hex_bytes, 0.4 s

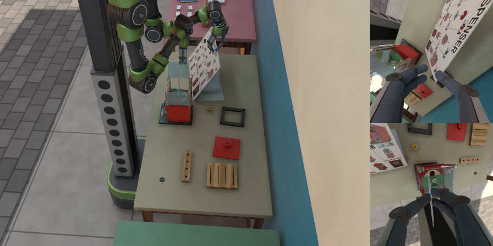R -10 1190 1533, -4 96 -27, -6 -27 -96, 0, tips 0 -8 144, 12 6 146, -12 5 145. L 166 1200 1661, -21 96 -16, 88 26 40, 14, tips 0 16 145, 12 -15 146, -12 -15 146. Base. Camera 1538, 0 74 68, 100 0 0

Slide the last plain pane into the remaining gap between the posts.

8048137C6800800800FFF800800800800800800800800800800800800800800800E3E800800800800800800800800800800800800
